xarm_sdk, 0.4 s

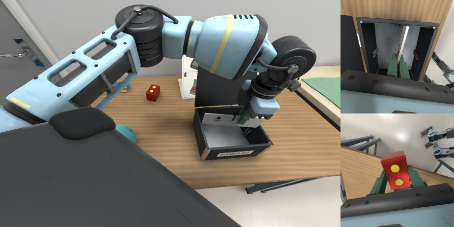R 416 -297 263, 6 5 -100, -94 33 -4, 50. L 521 -4 135, 0 -1 -100, -85 -52 1, 3. Base. Head 36 50. Camera 177 45 464, 52 38 -77, 59 -81 0
right.set_servo_cartesian([415.8, -297.0, 263.4, -177.7, 3.7, -109.0])
right.set_gripper_position(384)
left.set_servo_cartesian([520.7, -4.0, 135.0, 179.6, -0.2, -58.5])
left.set_gripper_position(25)
base.move(0.0, 0.0, 0.0)
head.move(36.0, 50.0)

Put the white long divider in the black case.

right.set_servo_cartesian([415.4, -296.9, 265.1, -177.6, 3.7, -109.0])
right.set_gripper_position(307)
left.set_servo_cartesian([522.9, -2.4, 118.1, 179.6, -0.2, -51.6])
left.set_gripper_position(0)
head.move(35.8, 50.0)
